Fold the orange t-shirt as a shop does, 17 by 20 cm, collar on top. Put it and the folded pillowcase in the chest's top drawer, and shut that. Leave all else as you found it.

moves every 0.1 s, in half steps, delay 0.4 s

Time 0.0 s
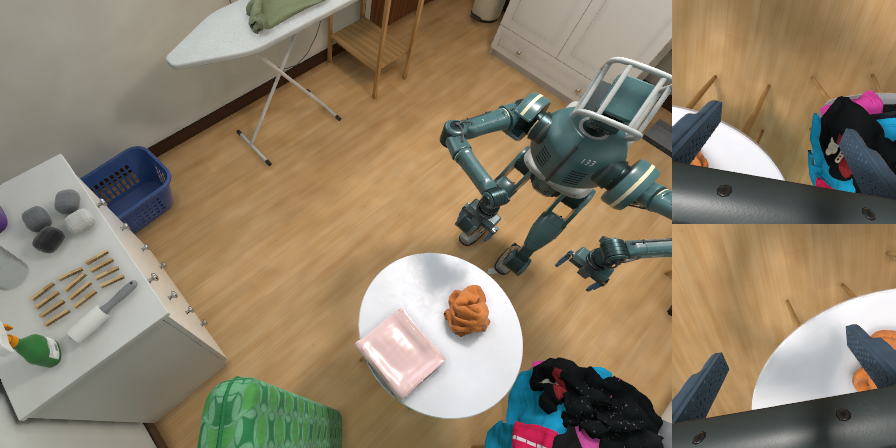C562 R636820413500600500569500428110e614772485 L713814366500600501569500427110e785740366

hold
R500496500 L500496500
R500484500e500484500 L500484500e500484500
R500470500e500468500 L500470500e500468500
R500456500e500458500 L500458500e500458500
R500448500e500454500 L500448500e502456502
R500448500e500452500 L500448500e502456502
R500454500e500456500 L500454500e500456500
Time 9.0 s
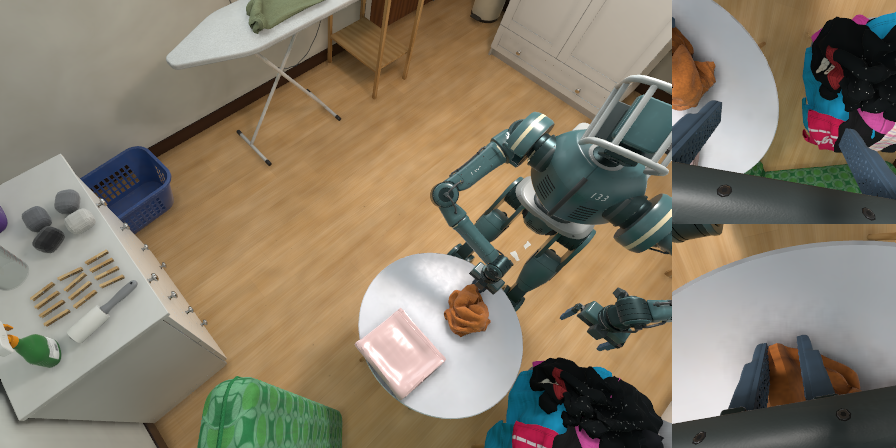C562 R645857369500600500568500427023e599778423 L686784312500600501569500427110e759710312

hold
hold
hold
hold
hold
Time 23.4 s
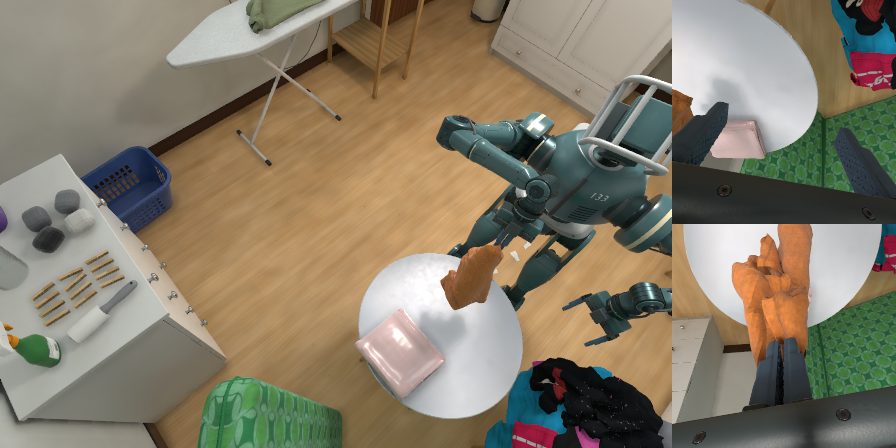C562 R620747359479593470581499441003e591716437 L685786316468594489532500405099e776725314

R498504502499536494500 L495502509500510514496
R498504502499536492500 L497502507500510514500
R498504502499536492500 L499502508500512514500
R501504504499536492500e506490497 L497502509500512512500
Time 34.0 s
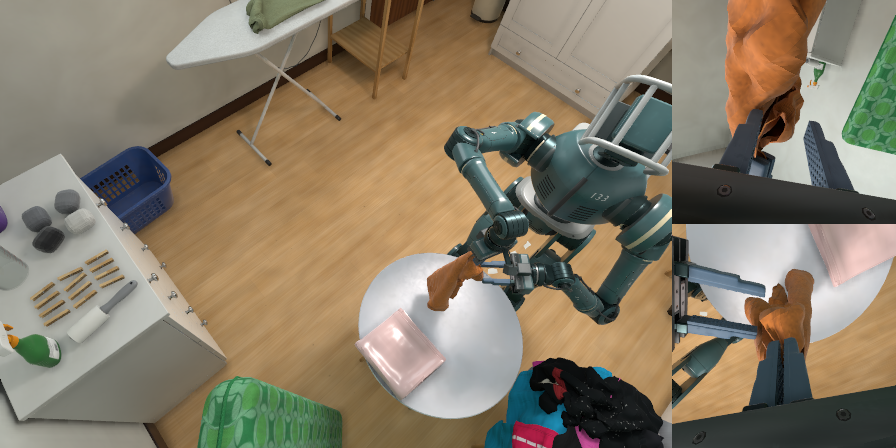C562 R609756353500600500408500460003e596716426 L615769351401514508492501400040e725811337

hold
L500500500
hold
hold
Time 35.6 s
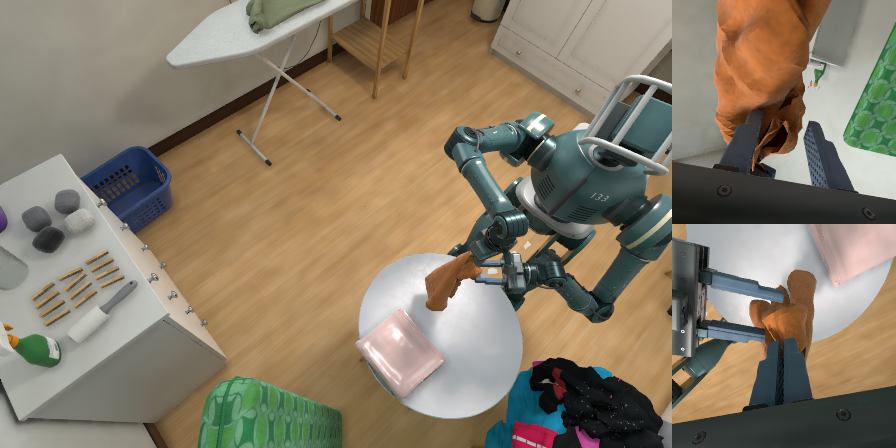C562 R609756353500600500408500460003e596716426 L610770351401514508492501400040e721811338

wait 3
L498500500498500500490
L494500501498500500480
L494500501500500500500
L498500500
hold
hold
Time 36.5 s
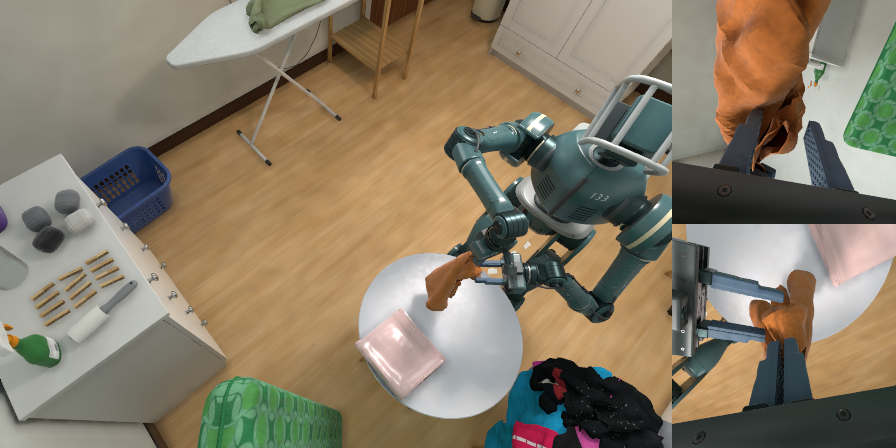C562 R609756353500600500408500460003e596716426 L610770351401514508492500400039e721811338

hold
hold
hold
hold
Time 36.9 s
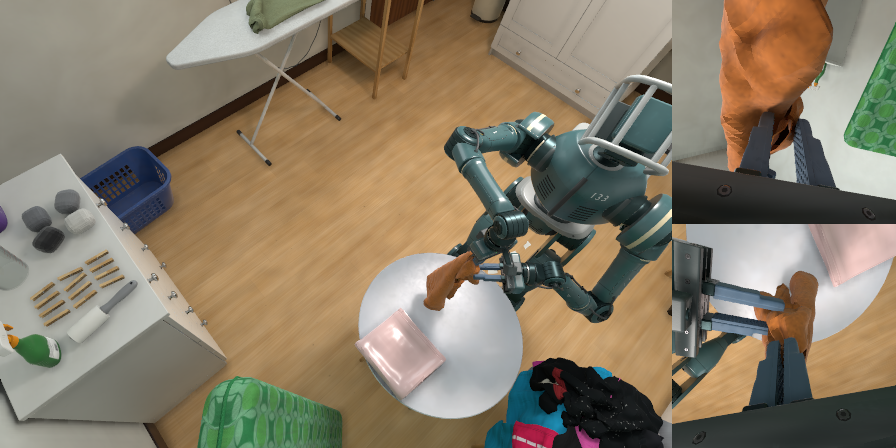C562 R609756353500600500408500460003e596716426 L610770351401514508492500400020e721811338

hold
hold
hold
hold
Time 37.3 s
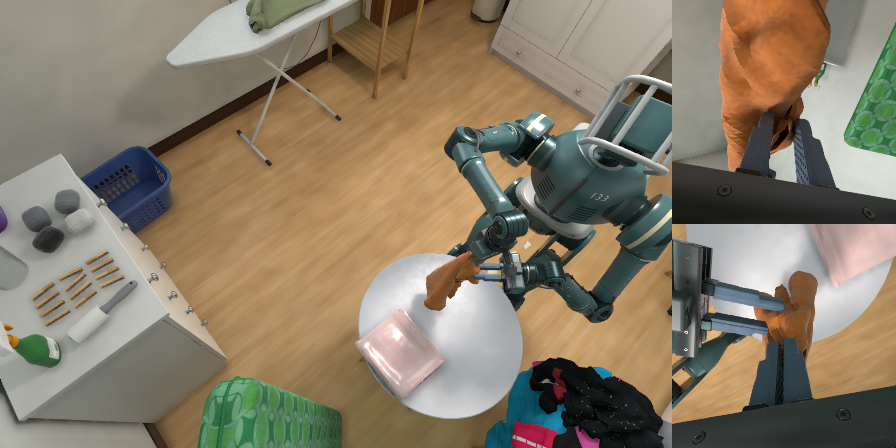C562 R609756353500600500408500460003e596716426 L610770351401514508492500400020e721811338

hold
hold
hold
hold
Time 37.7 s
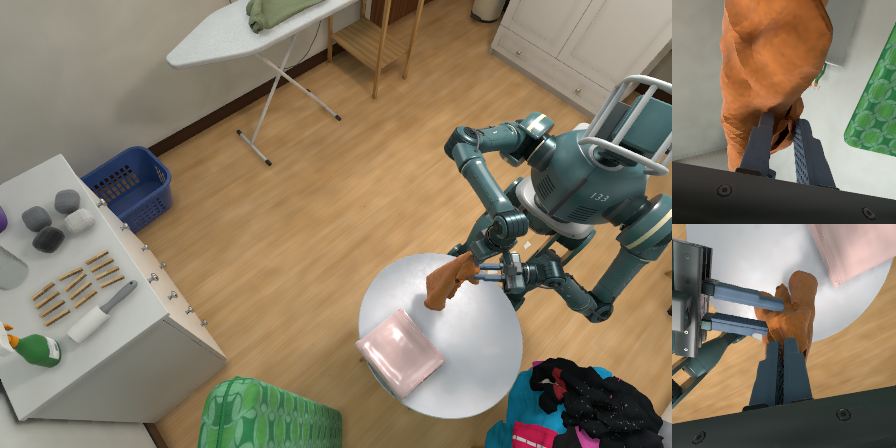C562 R609756353500600500408500460003e596716426 L610770351401514508492500400020e721811338

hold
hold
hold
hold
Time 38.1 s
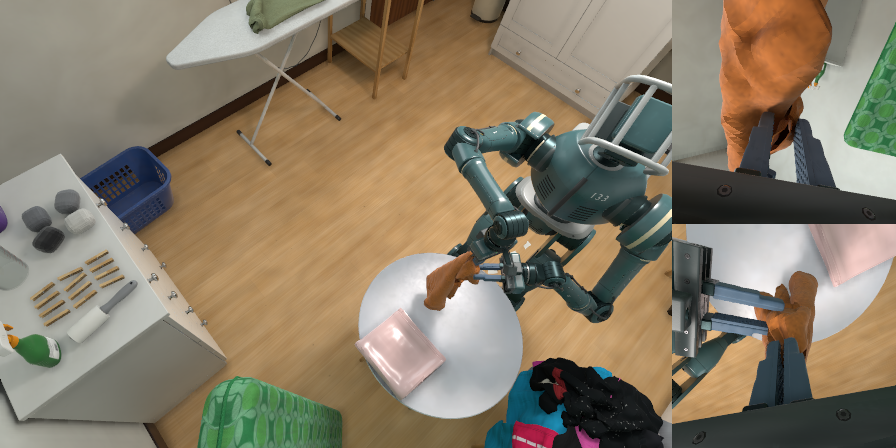C562 R609756353500600500408500460003e596716426 L610770351401514508492500400020e721811338

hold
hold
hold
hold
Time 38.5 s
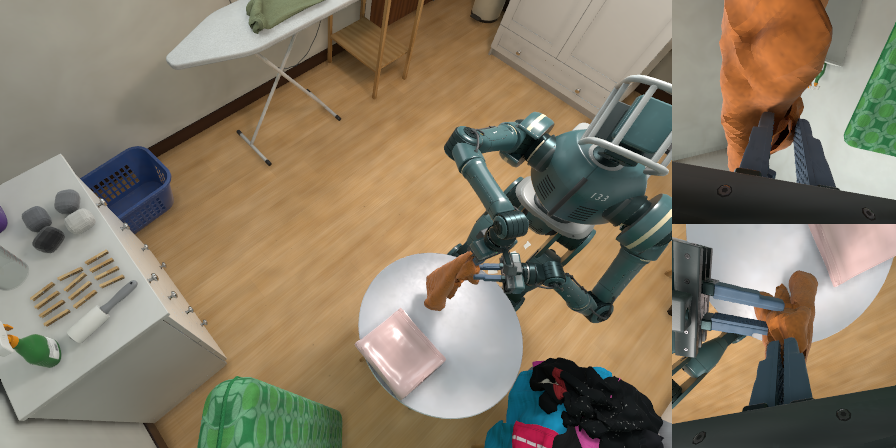C562 R609756353500600500408500460003e596716426 L610770351401514508492500400020e721811338

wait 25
L500500500500500500490
hold
hold
hold
L500500500500500500495
L500500500500500500495
hold
hold
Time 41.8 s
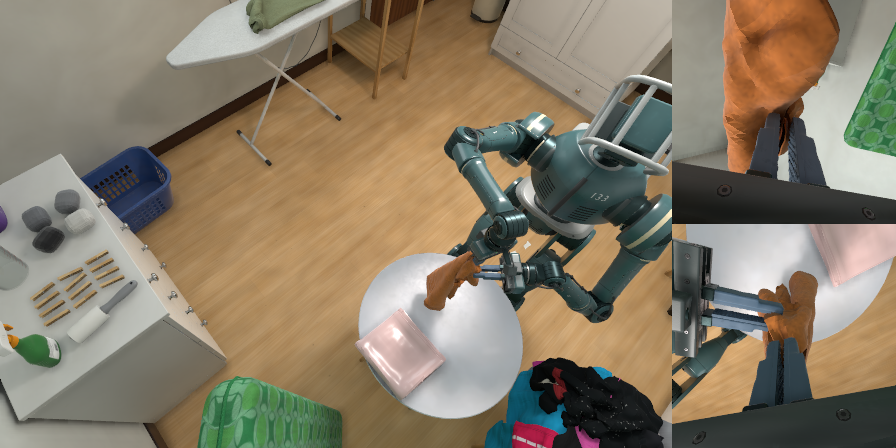C562 R609756353500600500408500460003e596716426 L610770351401514508492500400010e721811338

hold
hold
hold
hold
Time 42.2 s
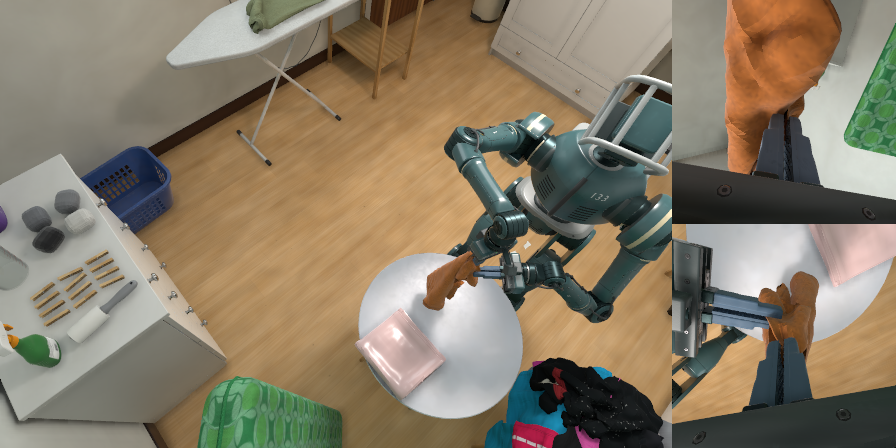C562 R609756353500600500408500460003e596716426 L610770351401514508492500400004e721811338

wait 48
R500500500500500500536
hold
hold
hold
hold
hold
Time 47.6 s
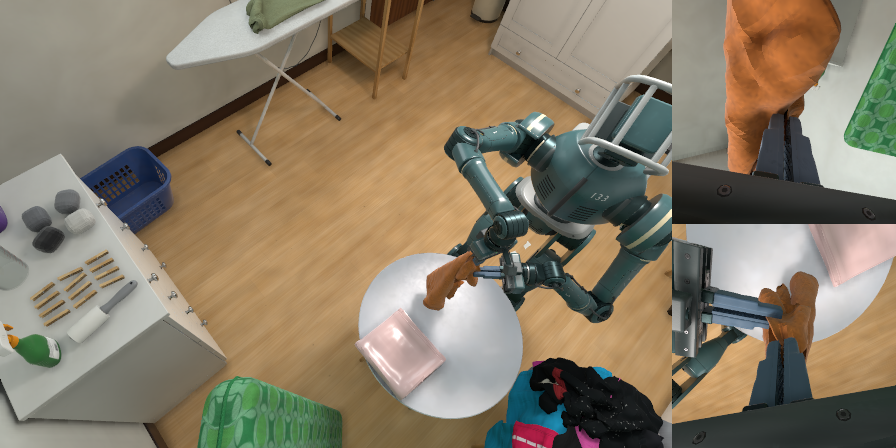C562 R609756353500600500408500460007e596716426 L610770351401514508492500400004e721811338

hold
hold
hold
hold
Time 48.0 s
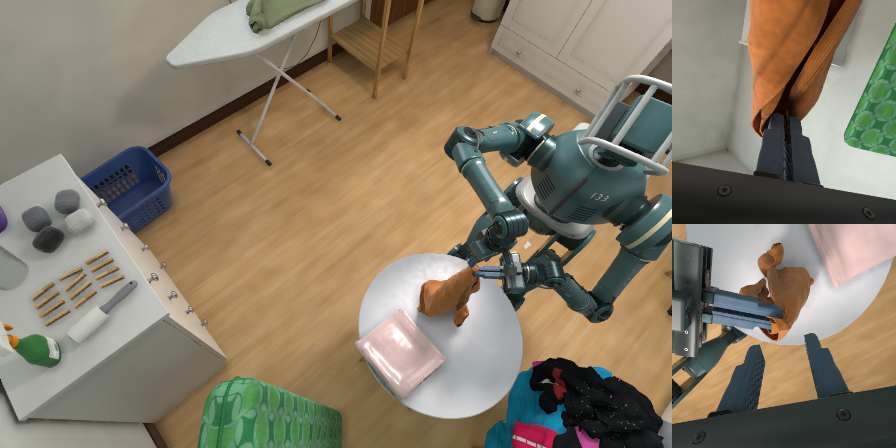C562 R609756353500600500408500460039e596716426 L610770351401514508492500400004e721811338

R490496512497500496503 L504494497500500498500
R479492522491500495511 L507490495499502494500
R465488536487500494500 L509484494498502490500
R456484544483500493506 L511480494498504488500
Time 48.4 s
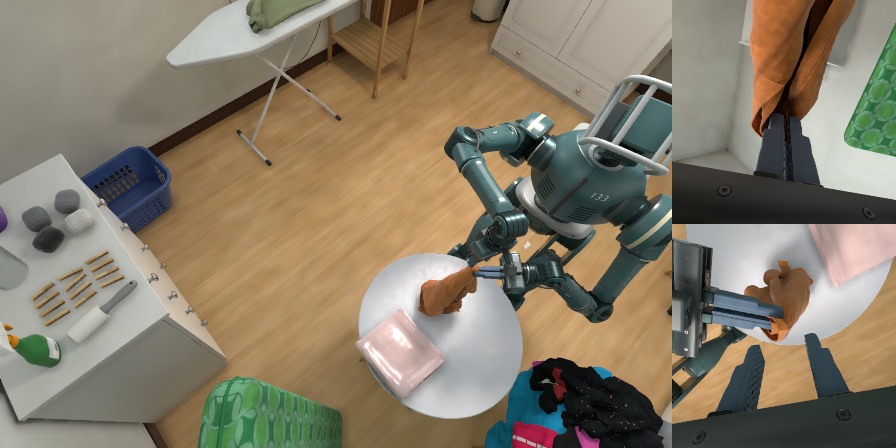C562 R609756353500600500408500460039e596716426 L610770351401514508492500400004e721811338

R455486548480500491500e467512584 L515474492500506486500
R459492545478500489503e471518586 L516474489499506484500e482468466
R468500542474502488500 L520470487497508482500
R478510536472502488503 L524468486494512479500
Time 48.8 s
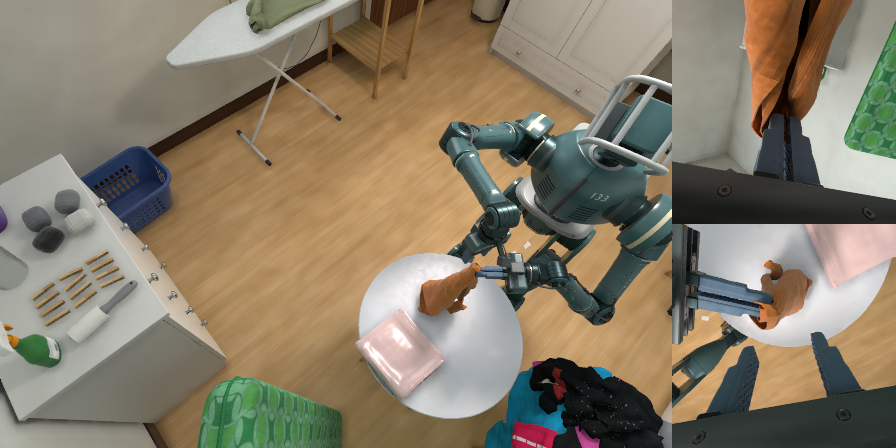C562 R606755356502600496408500460050e592717433 L611769351402517509491500400004e720809335

R481512535470502489500 L526466486494514477500
R481514535469502487503 L528468485496512476500
R481512535469502487500 L528468487496512476500
R481514533471504486500 L528466487496512476500
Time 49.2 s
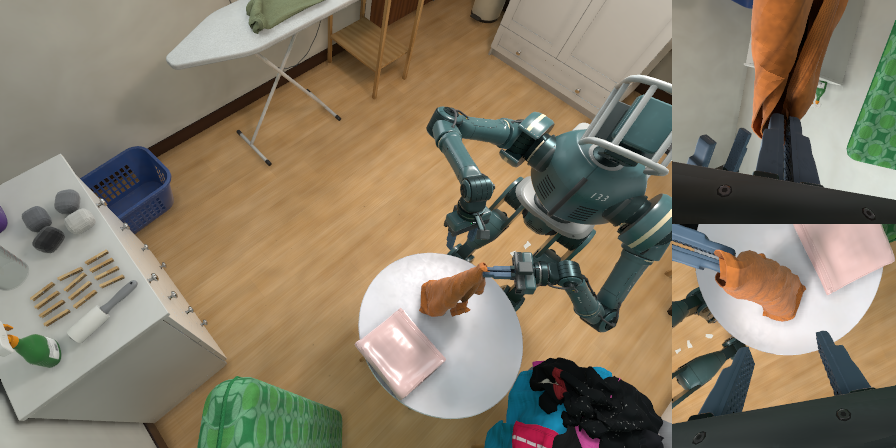C562 R596752367510597478408500461059e586721451 L615763348405529513486500401004e716802327

R488518528472502488500 L524464488494514477500
R496526525470500489500 L521464491492516475500
R504530522469500487500 L519462495492516475500
R507532519469500487500 L518460497490514475500
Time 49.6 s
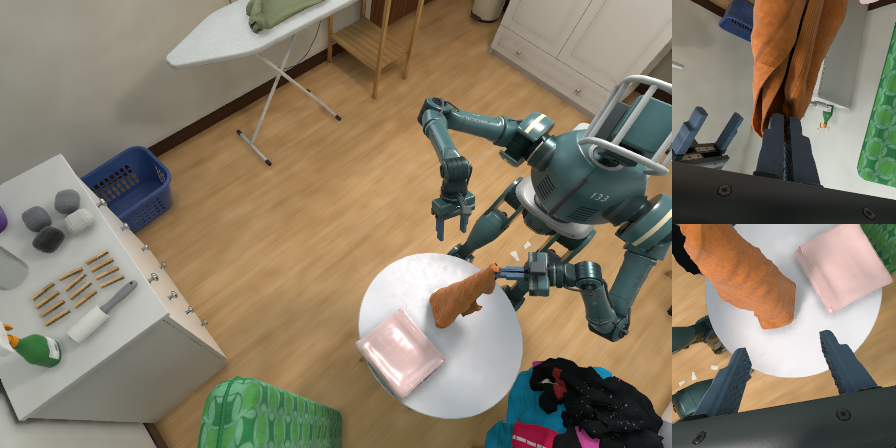C562 R592755374518588456407500462065e583731470 L620756345413545520477499403004e713789318

R509532517470500489500 L518460497490514475500
R507532517470500489500 L520460497490516475500e478424487
R507532519469498487500 L520460497490516475500e490418485
R509532517469498487500 L517462495490516477500e498412486
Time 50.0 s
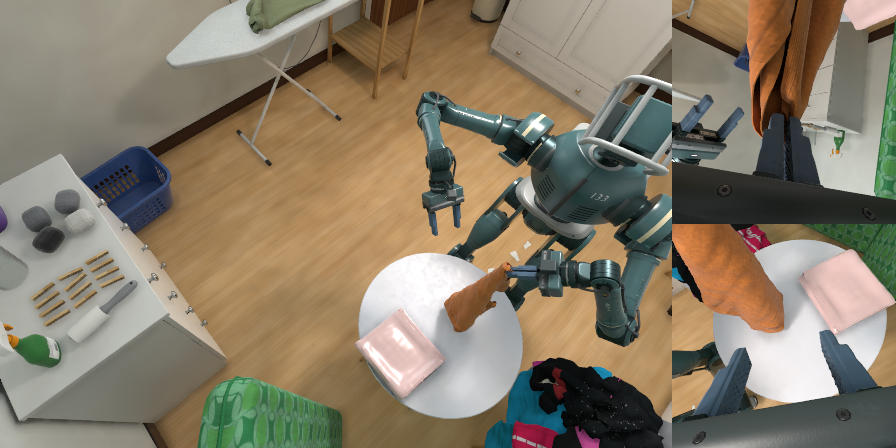C562 R591760380525575438407500463065e586740486 L625748343425561527466499406004e707775312

R511530508470500489500 L512474496488516478500e499424492
R514530500470500489500 L508484497489514480500e495436497
R516528497470500489500 L506490499489514480500e494440503
R514528498472500488500 L506490499487514482500e495442505
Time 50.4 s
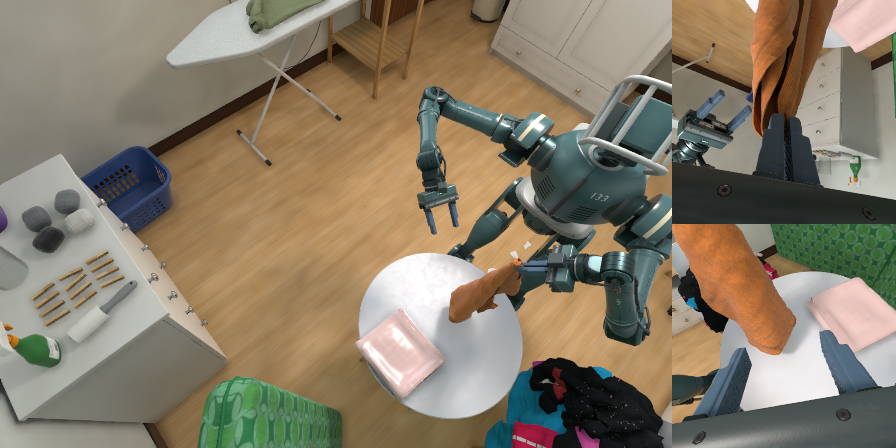C562 R592766383529559425407500464065e591746499 L629740343439573529457499410004e703759309

R512522498476498490500 L504492499490512485500e499454504
R506514499483500493500 L502492500492508489500e499466504
R504508499491500497500 Le500484502
R502502500
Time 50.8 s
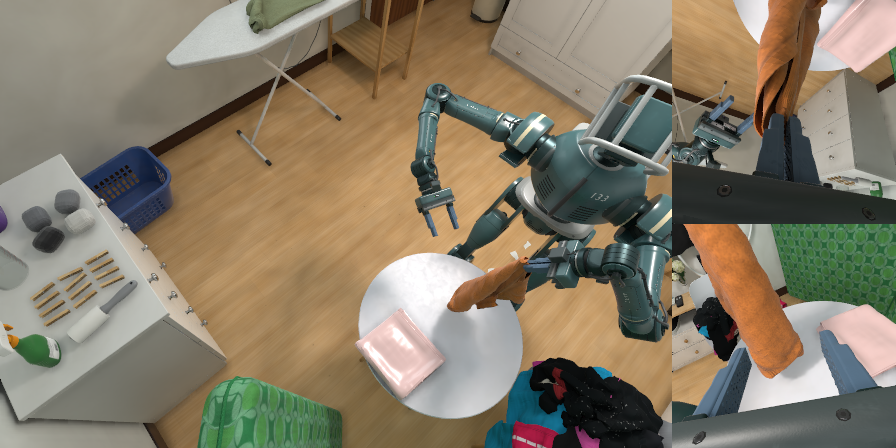C562 R595773384534535413407500464065e595750505 L632735342457586528446500416004e702744309

L502500500500500500500
hold
hold
hold
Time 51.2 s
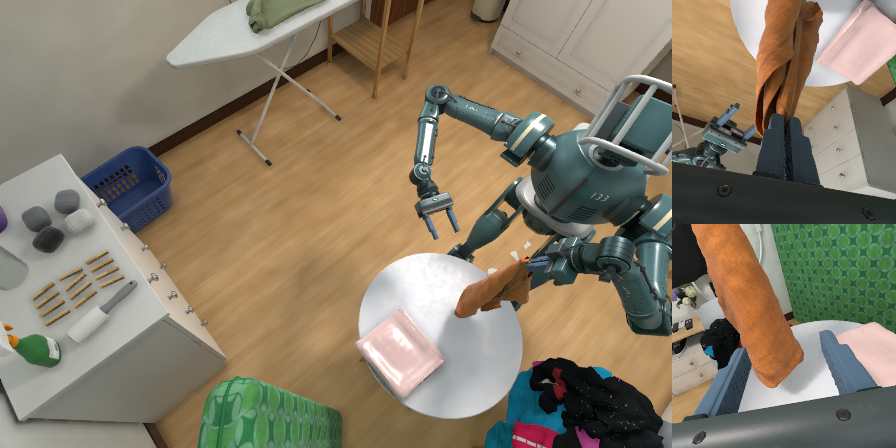C562 R596777384535522409407501464065e596751506 L632733342465590525441500419004e701736310

hold
hold
hold
hold
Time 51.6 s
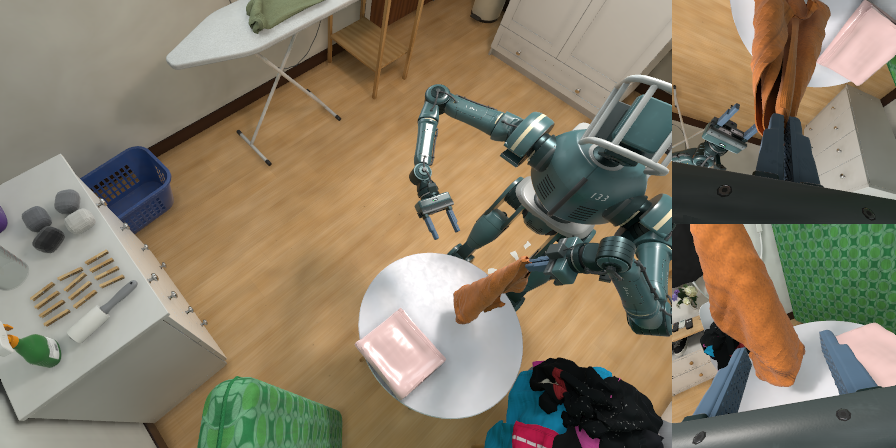C562 R597777384536521409407500463065e596752506 L633734342466591525441500419004e702736309

hold
hold
hold
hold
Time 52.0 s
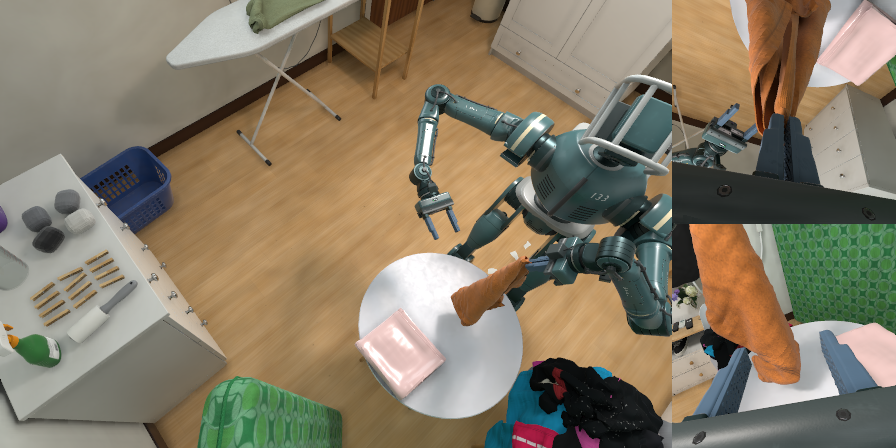C562 R597777384536521409407500463065e596752506 L633734342466590525441500419004e702736309

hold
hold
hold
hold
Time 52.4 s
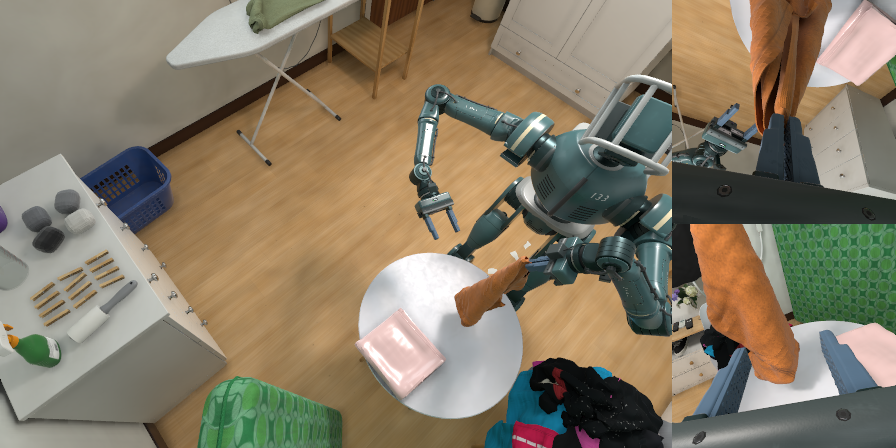C562 R597777384536521409407500463065e596752506 L633734342466590525441500419004e702736309

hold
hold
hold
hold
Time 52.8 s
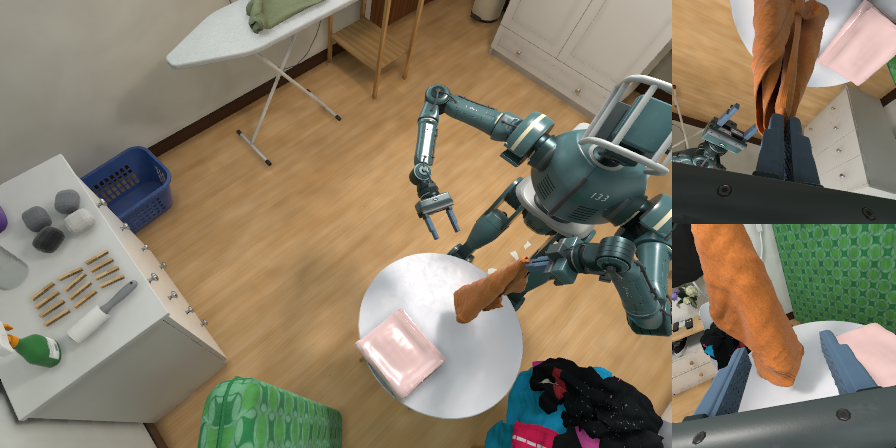C562 R597777384536521409407500463065e596752506 L633734342466590525441500419004e702736309

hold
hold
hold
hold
